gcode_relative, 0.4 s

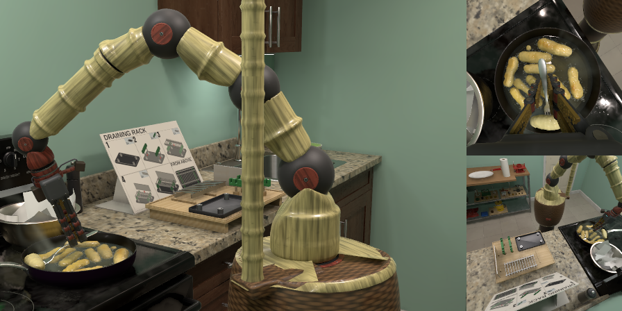R 460 403 88, 1 -35 -94, -100 9 -4, 13. Base. Camera -945 851 579, 82 -54 -20, -55 -83 0

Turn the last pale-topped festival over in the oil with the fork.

G91 G1 X-0.2 Y-3.5 Z7.4 A1.6 B0.0 C0.0 S0.0
